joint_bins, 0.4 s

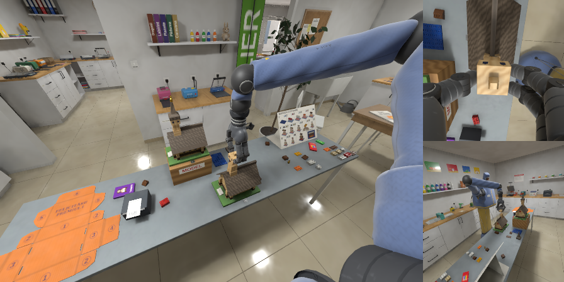R joints 125 45 -121 127 -74 17 -23, 608 -249 290, -2 -2 -100, -99 -17 2, 42, tips 0 -33 176, 15 31 178, -15 31 178. Torso joints 674. Base. Camera 141 -25 764, 77 -18 -61, -23 -97 0

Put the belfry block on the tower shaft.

126 127 128 128 129 126 130 45 128 128 128 128 128 128 128 128 128 128 128 128 128
